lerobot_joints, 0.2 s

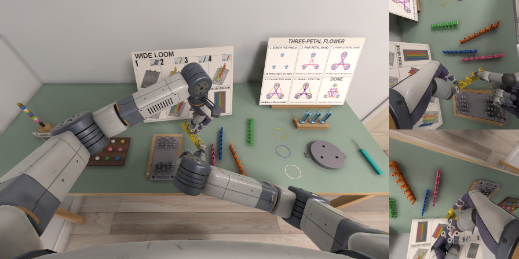R joints 29 14 -70 121 -6 -104 -83, 439 -20 103, 92 -27 -28, -16 38 -91, 13, tips 14 31 124, 14 74 125, 6 43 66, -9 40 59, -19 33 62. L joints 63 12 -69 85 58 -95 5, 513 2 114, -22 46 -86, -45 73 50, 0, tips 15 -37 124, 17 -54 126, 7 -45 63, -10 -43 56, -21 -42 52. Torso joints 709. Base. Head 0 53. Camera 124 0 633, 61 0 -80, 0 -100 0
{"right_j1.pos": 28.7, "right_j2.pos": 13.8, "right_j3.pos": -70.2, "right_j4.pos": 121.5, "right_j5.pos": -5.7, "right_j6.pos": -104.1, "right_j7.pos": -83.1, "right_grip.pos": 13, "right_thumb_x.pos": 14.3, "right_thumb_y.pos": 30.7, "right_thumb_z.pos": 123.8, "right_index_x.pos": 13.8, "right_index_y.pos": 73.7, "right_index_z.pos": 125.5, "right_middle_x.pos": 6.1, "right_middle_y.pos": 43.2, "right_middle_z.pos": 65.9, "right_ring_x.pos": -9.3, "right_ring_y.pos": 39.8, "right_ring_z.pos": 58.9, "right_little_x.pos": -19.2, "right_little_y.pos": 33.5, "right_little_z.pos": 62.3, "left_j1.pos": 62.7, "left_j2.pos": 11.9, "left_j3.pos": -68.6, "left_j4.pos": 85.2, "left_j5.pos": 58.0, "left_j6.pos": -95.0, "left_j7.pos": 4.8, "left_grip.pos": 0, "left_thumb_x.pos": 15.3, "left_thumb_y.pos": -37.1, "left_thumb_z.pos": 124.1, "left_index_x.pos": 17.0, "left_index_y.pos": -54.1, "left_index_z.pos": 126.1, "left_middle_x.pos": 6.6, "left_middle_y.pos": -45.0, "left_middle_z.pos": 62.8, "left_ring_x.pos": -9.8, "left_ring_y.pos": -42.7, "left_ring_z.pos": 55.7, "left_little_x.pos": -20.9, "left_little_y.pos": -42.0, "left_little_z.pos": 52.0, "t1.pos": 709.4, "forward.pos": 0.0, "left.pos": 0.0, "turn_left.pos": 0.0, "pan.pos": 0.0, "tilt.pos": 52.8}

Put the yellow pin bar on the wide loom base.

{"right_j1.pos": 28.9, "right_j2.pos": 12.4, "right_j3.pos": -70.7, "right_j4.pos": 121.8, "right_j5.pos": -6.2, "right_j6.pos": -105.8, "right_j7.pos": -83.0, "right_grip.pos": 14, "right_thumb_x.pos": 14.1, "right_thumb_y.pos": 30.8, "right_thumb_z.pos": 123.9, "right_index_x.pos": 13.7, "right_index_y.pos": 73.1, "right_index_z.pos": 125.4, "right_middle_x.pos": 6.0, "right_middle_y.pos": 43.3, "right_middle_z.pos": 66.4, "right_ring_x.pos": -9.4, "right_ring_y.pos": 39.9, "right_ring_z.pos": 59.4, "right_little_x.pos": -18.7, "right_little_y.pos": 33.8, "right_little_z.pos": 61.9, "left_j1.pos": 62.7, "left_j2.pos": 11.8, "left_j3.pos": -68.6, "left_j4.pos": 85.2, "left_j5.pos": 58.0, "left_j6.pos": -95.0, "left_j7.pos": 4.8, "left_grip.pos": 0, "left_thumb_x.pos": 16.1, "left_thumb_y.pos": -45.2, "left_thumb_z.pos": 121.7, "left_index_x.pos": 18.1, "left_index_y.pos": -45.4, "left_index_z.pos": 123.2, "left_middle_x.pos": 6.6, "left_middle_y.pos": -45.0, "left_middle_z.pos": 62.7, "left_ring_x.pos": -10.0, "left_ring_y.pos": -42.8, "left_ring_z.pos": 55.2, "left_little_x.pos": -20.7, "left_little_y.pos": -41.9, "left_little_z.pos": 51.6, "t1.pos": 709.4, "forward.pos": 0.0, "left.pos": 0.1, "turn_left.pos": 0.0, "pan.pos": 0.0, "tilt.pos": 52.8}
